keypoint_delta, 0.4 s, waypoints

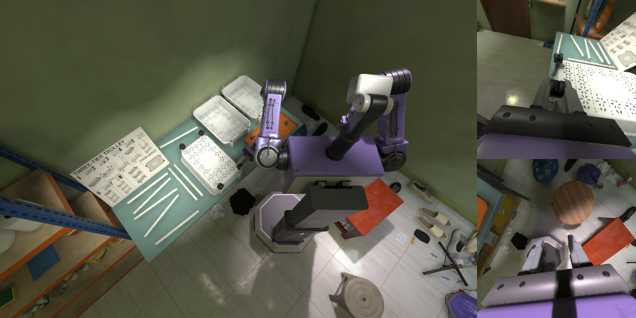R 598 1095 728, 0 98 18, 100 0 -1, 44. L -16 1114 494, -67 39 -63, -68 0 73, 26. Base. Camera 1259, -2 90 44, 100 2 0

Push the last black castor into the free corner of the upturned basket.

R500500500 L500510500518500481482499519 B500500500
